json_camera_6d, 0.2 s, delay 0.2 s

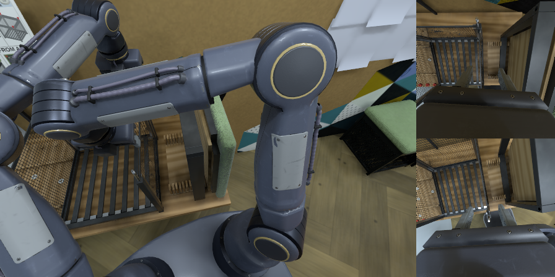R -219 14 493, -4 25 97, 99 -9 7, 58. L -243 -170 613, -2 41 91, 99 -9 6, 58. Base. Camera 881, 0 -58 -82
{"right": {"position": [-0.219, 0.014, 0.493], "rotation": [-0.104, -0.965, 0.240, 0.994, -0.090, 0.068], "gripper": 0.058}, "left": {"position": [-0.243, -0.170, 0.613], "rotation": [-0.107, -0.906, 0.408, 0.994, -0.089, 0.063], "gripper": 0.058}, "base": [0.000, 0.000, 0.000]}

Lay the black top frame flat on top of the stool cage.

{"right": {"position": [-0.218, 0.014, 0.493], "rotation": [-0.103, -0.965, 0.241, 0.994, -0.089, 0.069], "gripper": 0.058}, "left": {"position": [-0.243, -0.171, 0.613], "rotation": [-0.108, -0.906, 0.409, 0.994, -0.090, 0.063], "gripper": 0.058}, "base": [-0.032, -0.105, 0.051]}
